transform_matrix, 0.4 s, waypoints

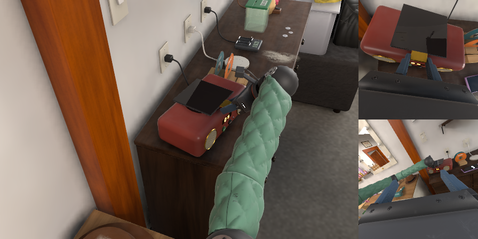R 576 -174 1205, 52 85 -7, 81 -52 -26, 110. L 987 262 918, 60 37 -71, 52 -86 0, 40. Camera 289 684 1594, 70 -25 -67, -38 -92 -4
right matrix: 0.261 0.814 0.519 0.576 -0.079 -0.518 0.852 -0.174 0.962 -0.263 -0.071 1.205; gripper: 0.110
left matrix: 0.605 0.518 0.604 0.987 0.366 -0.855 0.367 0.262 0.707 0.000 -0.707 0.918; gripper: 0.040

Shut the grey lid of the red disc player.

right matrix: 0.260 0.814 0.519 0.576 -0.078 -0.518 0.852 -0.173 0.962 -0.262 -0.071 1.205
left matrix: 0.605 0.520 0.603 0.985 0.369 -0.854 0.367 0.264 0.705 0.001 -0.709 0.918; gripper: 0.053
